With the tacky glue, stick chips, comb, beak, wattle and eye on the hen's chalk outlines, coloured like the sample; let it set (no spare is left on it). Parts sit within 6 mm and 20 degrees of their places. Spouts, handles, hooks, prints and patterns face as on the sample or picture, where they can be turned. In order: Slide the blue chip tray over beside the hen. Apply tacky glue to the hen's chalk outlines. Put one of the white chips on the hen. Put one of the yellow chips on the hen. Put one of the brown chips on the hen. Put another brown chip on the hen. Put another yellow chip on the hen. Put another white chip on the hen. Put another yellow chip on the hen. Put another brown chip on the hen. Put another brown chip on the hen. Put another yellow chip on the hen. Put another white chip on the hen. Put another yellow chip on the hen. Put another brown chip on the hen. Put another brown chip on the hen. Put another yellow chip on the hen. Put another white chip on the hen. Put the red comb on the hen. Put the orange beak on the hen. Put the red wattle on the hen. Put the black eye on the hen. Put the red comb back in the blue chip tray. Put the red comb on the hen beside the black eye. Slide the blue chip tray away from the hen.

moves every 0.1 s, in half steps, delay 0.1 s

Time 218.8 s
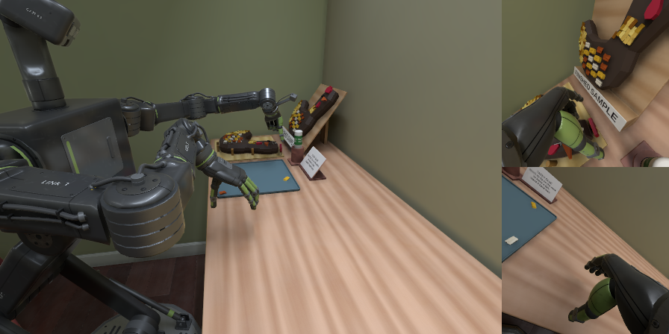C524 R490596402500600500600500508088t515495624i521598625m504598626r488599622l472599605e469551322 L536594542526597498495499400072t515512623i515394623m506456574r490460566l478461559e446556517

hold
L499502498504498509500t500488502i500507502
L499512498508496521500i500512501
L502524499513494535500t500487501i500512501
L502532499517494544500t500490499i500508499
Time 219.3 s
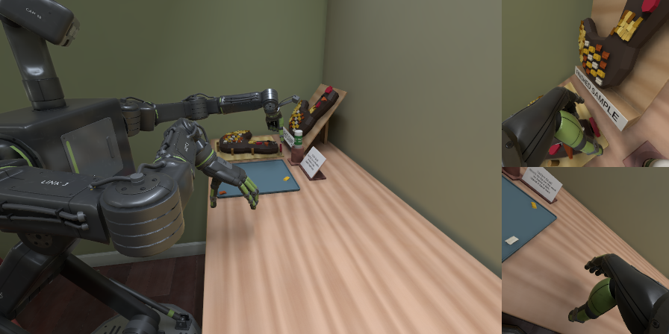C524 R490596402500600500600500508088t515495624i521598625m504598626r488599622l472599605e469551322 L536596542515599502497502400056t515502625i515405626m506456574r490460566l478461559e453556512

L500532497512496533500t500497500i500501500
L496530498507498517500t500492500i500508500m500500499r500500499l500500499
L493526500t500497500i500504500m500501500r499500500l501500500
L496522501501500502500t500489500i500509500m500500499r500500499l501500499
L499516498t500501500i500499500m500500501r500500501l500500501
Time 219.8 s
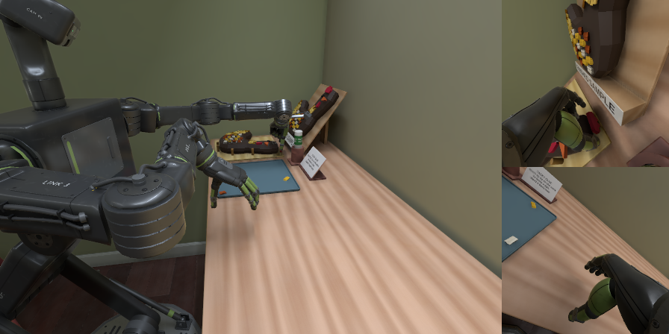C524 R490596402500600500600500508088t515495624i521598625m504598626r488599622l472599605e469550322 L535606543493599509498509400041t515492625i515415626m506457574r490460566l479461559e461559505

L499512496
L498506497
hold
hold
hold
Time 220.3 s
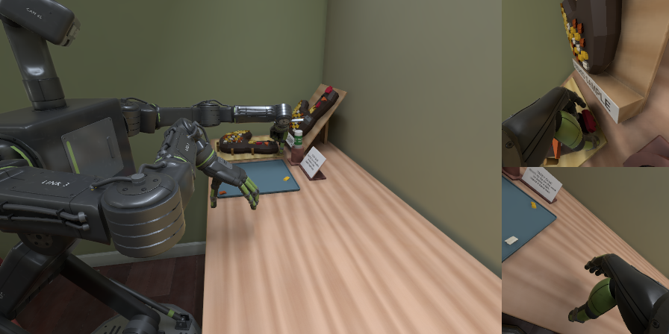C524 R490596402500600500600500508088t515495624i521598625m504598626r488599622l472599605e469550322 L535609542493599509498509400043t515493625i515414626m506456575r490460567l478461560e461560504

hold
Lt500497500i500503500
L499498498
hold
Lt500500499i500500499r500500499
Lt500496500i500504500m500500498r500500498l501500499
Lt500499500i500501500m500500499r500500499l501500500
Lt500494500i500506500m500500499r500500499l500500499
Lt500501500i500499500m500500501r500500501l500501500
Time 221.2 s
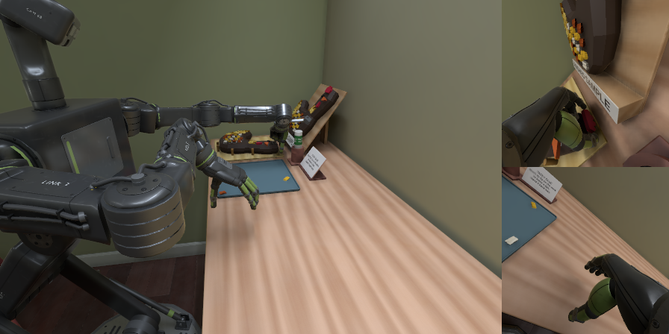C524 R490596402500600500600500508088t515495624i521598625m504598626r488599622l472599605e469551322 L535609542493599509498509400036t515488625i515419626m506456573r490460565l479461559e461560504

Lt500496500i500505500
Lt500496500i500505500l500500501
Li500505500
Lt500501500i500502500
Lt500497499i500504499m500500499r500500499l500500499
Lt500492499i501509499m500500497r500500497l501500497
L498492497t501490499
